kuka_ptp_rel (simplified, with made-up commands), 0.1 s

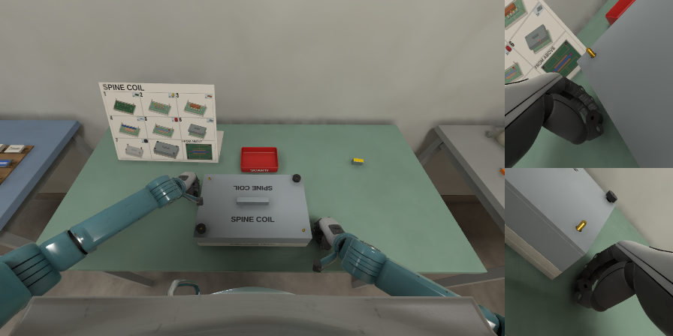R joints -5 44 -45 118 -10 -60 64, 304 -216 18, 0 0 -100, 100 0 0, 20, tips 15 29 124, 24 64 125, 6 64 126. L joints 25 35 -53 90 10 -54 54, 468 214 17, 0 1 -100, -100 1 0, 19, tips 15 -29 124, 24 -63 125, 7 -63 125. Torso joints 459. Base. Head 0 53. Camera 101 0 667, 60 0 -80, 0 -100 0

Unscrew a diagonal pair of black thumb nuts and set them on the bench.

R: GRIP(4.6)
L: GRIP(4.3)
